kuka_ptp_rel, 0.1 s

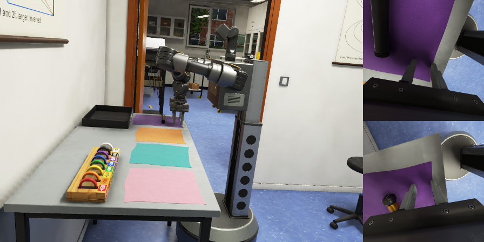R joints 104 8 -113 136 -65 -5 125, 335 -102 17, 0 0 -100, -100 2 0, 35. L joints 103 2 -111 130 -66 -3 124, 339 57 17, 0 0 -100, -100 2 0, 34. Torso joints 687. Base. Camera 510 1767 464, -11 -96 -25, -99 9 9

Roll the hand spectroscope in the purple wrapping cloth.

R: PTP_REL {A1 -0.12, A2 0.00, A3 -0.08, A4 -0.03, A5 0.00, A6 -0.14, A7 -0.05}
L: PTP_REL {A1 -0.24, A2 -0.07, A3 -0.15, A4 -0.13, A5 -0.01, A6 -0.24, A7 -0.08}
